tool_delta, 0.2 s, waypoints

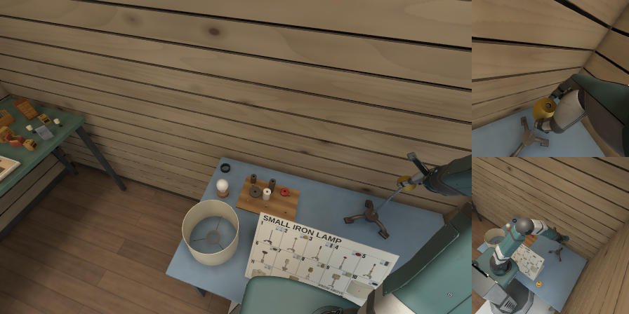R 591 641 411, -14 94 32, 94 3 33, 31, tips 17 15 125, 16 76 125, 6 45 63. Base. Camera 1692, 0 78 63, 100 0 0

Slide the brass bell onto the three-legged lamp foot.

R477502562499502500485t501526495i503475494m500500500 B500500501
